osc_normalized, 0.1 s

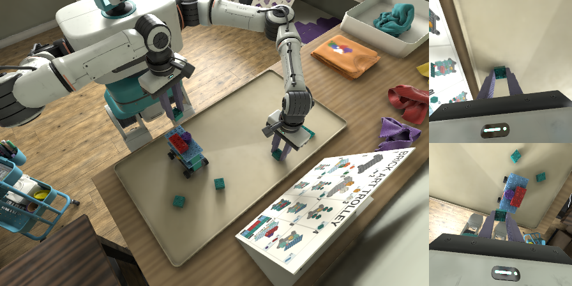R 326 -1 206, -1 0 -100, 25 -97 0, 30. L 562 251 25, 0 0 -100, -100 -8 0, 30. Base. Camera 804 -149 761, -47 27 -84, 56 83 -5

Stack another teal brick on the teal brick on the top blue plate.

[0.018, -0.012, -0.017, -0.002, -0.013, -0.068, 0.99, 0.000, 0.000, 0.000, 0.000, 0.000, 0.000, 1.00, 0.000, 0.000, 0.000]
